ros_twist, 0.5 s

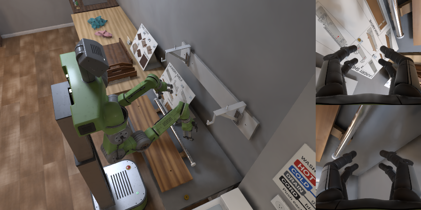R 557 -167 944, 28 -19 -94, 74 67 8, 54, tips 19 -35 147, 18 35 146, -18 35 147, -18 -35 147. L 534 196 1034, 56 28 -78, -75 57 -34, 53, tips 19 35 146, 18 -35 146, -18 -35 147, -18 35 147. Base. Camera 18 -852 2144, 27 62 -74, 92 -39 0

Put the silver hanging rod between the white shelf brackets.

right_twist: {linear: {x: -0.087, y: 0.028, z: -0.041}, angular: {x: 0.45, y: 0.12, z: -0.98}}
right_gripper: {position: 0.054}
right_thumb: {thumb_x: 0.000, thumb_y: 0.000, thumb_z: 0.000}
right_index: {index_x: 0.000, index_y: 0.000, index_z: 0.000}
right_middle: {middle_x: 0.000, middle_y: 0.000, middle_z: 0.000}
right_ring: {ring_x: 0.000, ring_y: 0.000, ring_z: 0.000}
left_twist: {linear: {x: -0.064, y: -0.069, z: -0.163}, angular: {x: -0.70, y: 0.56, z: 0.74}}
left_gripper: {position: 0.053}
left_thumb: {thumb_x: 0.000, thumb_y: 0.000, thumb_z: 0.000}
left_index: {index_x: 0.000, index_y: 0.000, index_z: 0.000}
left_middle: {middle_x: 0.000, middle_y: 0.000, middle_z: 0.000}
left_ring: {ring_x: 0.000, ring_y: 0.000, ring_z: 0.000}
cmd_vel: {linear: {x: 0.000, y: 0.000}, angular: {z: 0.000}}
